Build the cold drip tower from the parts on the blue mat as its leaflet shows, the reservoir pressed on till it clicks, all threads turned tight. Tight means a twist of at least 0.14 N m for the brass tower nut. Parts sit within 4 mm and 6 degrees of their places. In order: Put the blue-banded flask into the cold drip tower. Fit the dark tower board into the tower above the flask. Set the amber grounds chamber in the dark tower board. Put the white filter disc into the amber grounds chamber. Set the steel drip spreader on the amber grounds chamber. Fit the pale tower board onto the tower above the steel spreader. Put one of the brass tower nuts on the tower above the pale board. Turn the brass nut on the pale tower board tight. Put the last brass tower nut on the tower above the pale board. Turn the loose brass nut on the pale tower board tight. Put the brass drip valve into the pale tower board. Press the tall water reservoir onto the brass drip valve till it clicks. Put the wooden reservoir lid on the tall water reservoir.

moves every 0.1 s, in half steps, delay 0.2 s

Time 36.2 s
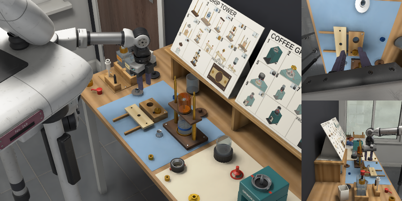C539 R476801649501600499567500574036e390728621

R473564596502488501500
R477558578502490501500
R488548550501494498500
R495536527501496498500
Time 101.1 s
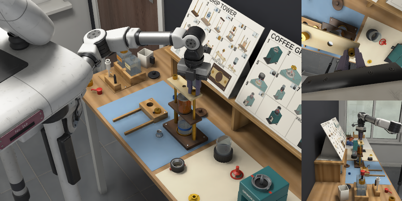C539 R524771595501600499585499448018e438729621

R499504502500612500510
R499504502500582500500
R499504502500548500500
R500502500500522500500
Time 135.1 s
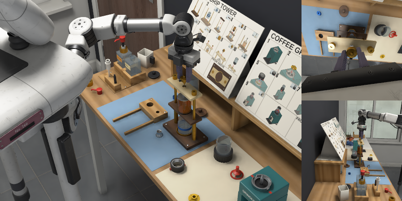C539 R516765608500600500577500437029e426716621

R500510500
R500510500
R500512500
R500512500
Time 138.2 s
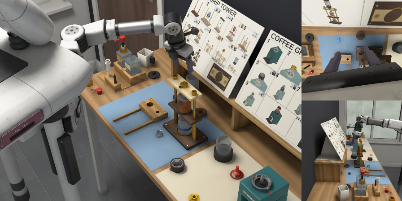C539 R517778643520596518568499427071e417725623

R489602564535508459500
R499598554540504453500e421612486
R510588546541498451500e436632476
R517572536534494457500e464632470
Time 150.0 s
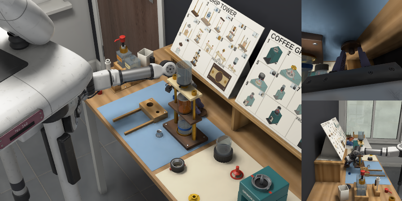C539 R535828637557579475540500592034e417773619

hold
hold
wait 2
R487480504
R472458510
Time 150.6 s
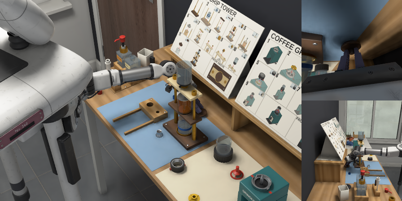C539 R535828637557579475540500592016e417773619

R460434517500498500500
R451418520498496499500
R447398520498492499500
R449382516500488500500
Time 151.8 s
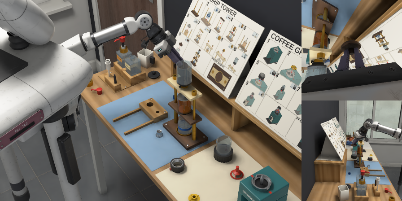C539 R515767642560579485524500597016e396743623

R506394424500504500500
R507416409500508500500
R507458400500512500500
R504498405498514499500
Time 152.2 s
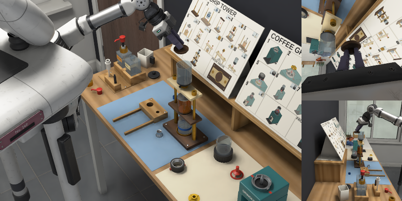C539 R515740629560579486523500597016e397728623

R504526432498512499500
R502534461
R500524482
R500510496500502500500
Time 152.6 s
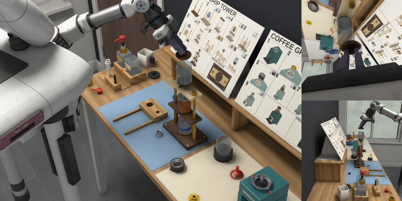C539 R516737610559579481531500595016e398725622

hold
hold
hold
R500504500
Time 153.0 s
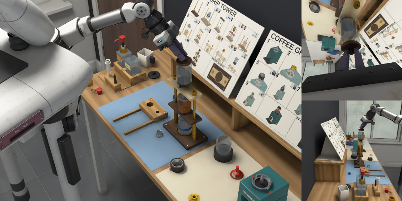C539 R516740608558579480533500594016e398727623

R501510503
R501512503
R500512500
R500512500
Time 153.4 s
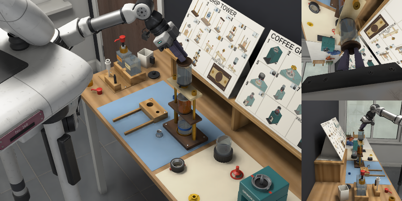C539 R516742608558579480533500595016e397728623

R500512500
R500510500
R500508500
hold
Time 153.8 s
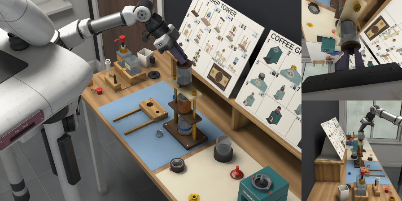C539 R516744608558579480533500595016e397729623

hold
R500502500499500502510
hold
hold
R500502500500500500500
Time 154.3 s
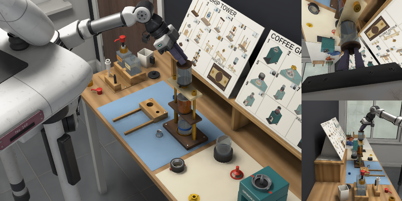C539 R516745608558579480533500595016e397729623

R500502500
hold
R496494500
R485480503
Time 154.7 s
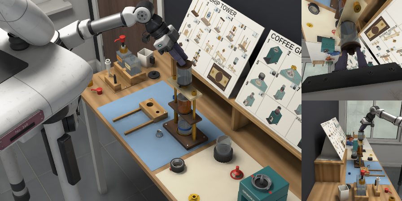C539 R516745608558579480533500595026e397729623

R470468500500498500506
R451460486
R440460471500498500529
R443472462
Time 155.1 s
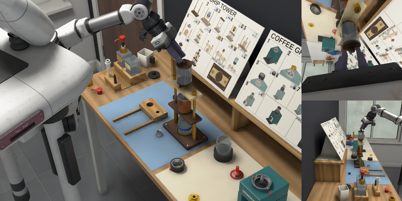C539 R513741608559579480532500595026e394728622

R451484456500500500528
R451490452500502500500
R452490450
R457492457
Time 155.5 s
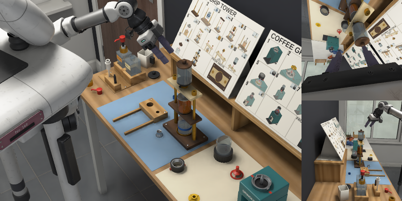C539 R501735601559578481531500595065e384726619

R471494469499502502500
R487498486
R497500496
hold
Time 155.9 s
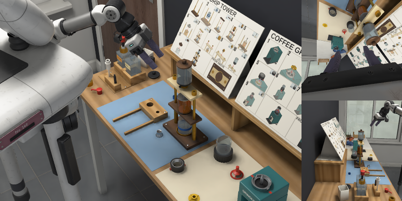C539 R492733592559579480532500595065e377726616

hold
hold
hold
hold
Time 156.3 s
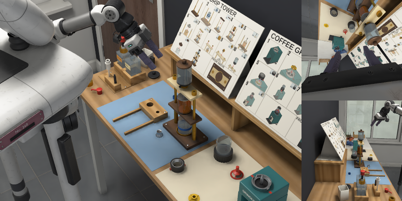C539 R492733592558579480532500595065e377726616

hold
hold
hold
hold
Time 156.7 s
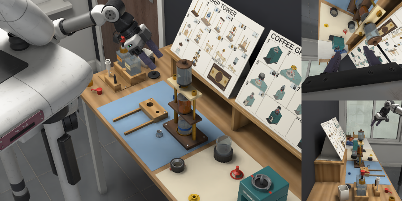C539 R492733592558579480532500595065e377726616

done
